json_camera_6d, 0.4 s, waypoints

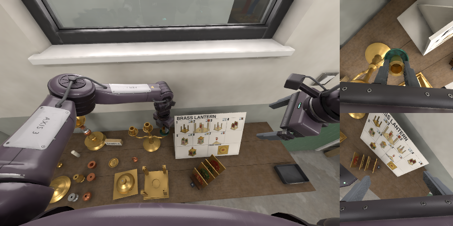R 314 23 387, -10 26 96, 55 -79 27, 110. L -33 94 719, 0 65 76, 77 49 -41, 28. Base. Camera 1604, 0 -64 -77
{"right": {"position": [0.314, 0.023, 0.387], "rotation": [-0.831, -0.553, 0.060, 0.547, -0.792, 0.270], "gripper": 0.110}, "left": {"position": [-0.033, 0.094, 0.719], "rotation": [0.634, -0.589, 0.501, 0.773, 0.486, -0.407], "gripper": 0.028}, "base": [0.000, 0.000, 0.000]}

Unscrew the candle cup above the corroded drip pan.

{"right": {"position": [0.314, 0.024, 0.387], "rotation": [-0.831, -0.553, 0.060, 0.547, -0.793, 0.268], "gripper": 0.110}, "left": {"position": [-0.033, 0.094, 0.719], "rotation": [-0.147, -0.759, 0.635, 0.989, -0.110, 0.097], "gripper": 0.000}, "base": [0.000, 0.000, 0.000]}
